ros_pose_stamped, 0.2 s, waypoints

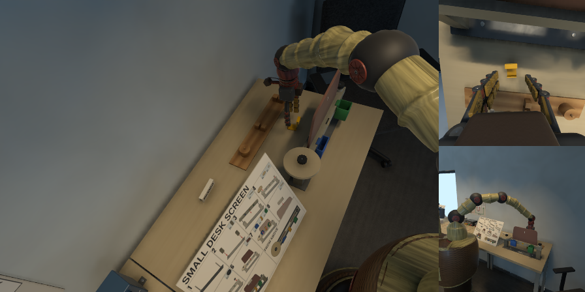R 599 -468 78, -8 -1 -100, -16 99 0, 66. Base. Camera 327 231 929, 43 -42 -80, -83 -53 -18
pose: {position: {x: 0.5987, y: -0.4679, z: 0.0785}, orientation: {x: 0.080, y: -0.996, z: 0.002, w: 0.040}}
gripper: {position: 0.0660}
base: {forward: 0.0000, left: 0.0000, turn_left: 0.000}

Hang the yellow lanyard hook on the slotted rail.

pose: {position: {x: 0.5995, y: -0.4678, z: 0.0491}, orientation: {x: 0.080, y: -0.996, z: 0.004, w: 0.035}}
gripper: {position: 0.0460}
base: {forward: 0.0000, left: 0.0002, turn_left: 0.000}
